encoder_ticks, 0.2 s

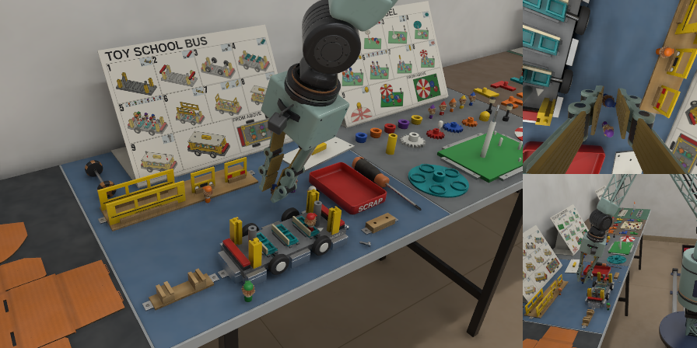R joints 56 34 115 -26 15 -44, 434 -668 58, 6 -30 -95, 20 -93 31, 23. Torso joints 22. Base. Camera 860 -19 579, -44 -72 -54, -86 51 2
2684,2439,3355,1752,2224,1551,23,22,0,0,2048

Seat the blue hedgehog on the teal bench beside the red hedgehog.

2673,2412,3334,1801,2295,1589,19,22,0,0,2048
